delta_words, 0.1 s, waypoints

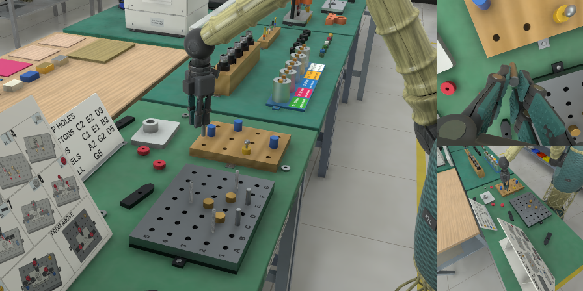R -36 662 1365, 1 100 -1, 59 -1 -81, 12. Base. Camera 815, 1 48 88, 100 -3 0

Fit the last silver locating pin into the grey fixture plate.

R left 1 up 13 near 56 ccw 2 close 5 B500500500
